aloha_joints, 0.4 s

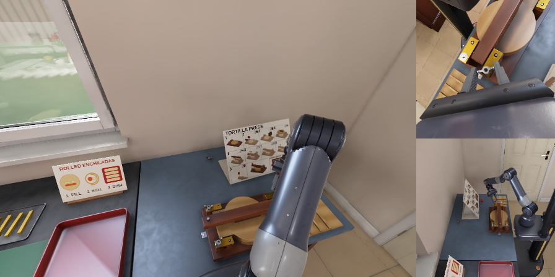R joints 43 51 70 2 94 1, 363 -273 951, -40 41 -82, 71 71 1, 39. Torso joints 527. Base. Camera 25 131 1566, 76 -19 -61, -25 -97 0
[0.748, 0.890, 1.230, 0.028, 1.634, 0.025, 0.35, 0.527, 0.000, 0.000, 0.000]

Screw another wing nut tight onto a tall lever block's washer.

[0.814, 0.883, 1.255, 0.146, 1.601, 0.205, 0.25, 0.527, 0.000, 0.000, 0.000]
